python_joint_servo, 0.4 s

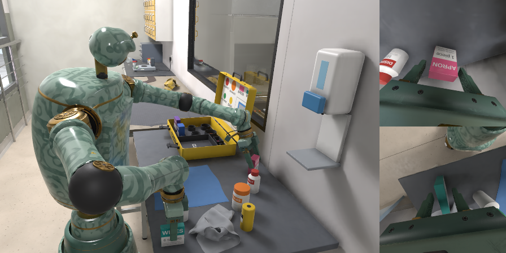R joints 111 62 -123 133 -127 83 -147, 362 -262 53, 0 0 -100, -25 97 0, 45. L joints 80 29 -74 67 89 -76 29, 683 179 60, 37 -19 -91, 48 87 1, 80. Torso joints 275. Base. Camera 432 -915 663, -4 92 -38, 100 5 3
right.servo_j([1.934, 1.086, -2.147, 2.322, -2.214, 1.440, -2.559])
right.gripper.move(0.045)
left.servo_j([1.403, 0.502, -1.290, 1.172, 1.554, -1.326, 0.511])
left.gripper.move(0.080)
torso.move(0.275)
base.move(0.000, 0.000, 0.000)

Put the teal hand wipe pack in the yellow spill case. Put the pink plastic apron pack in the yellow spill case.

right.servo_j([1.934, 1.088, -2.148, 2.322, -2.213, 1.440, -2.561])
right.gripper.move(0.035)
left.servo_j([1.404, 0.500, -1.289, 1.168, 1.556, -1.327, 0.509])
left.gripper.move(0.075)
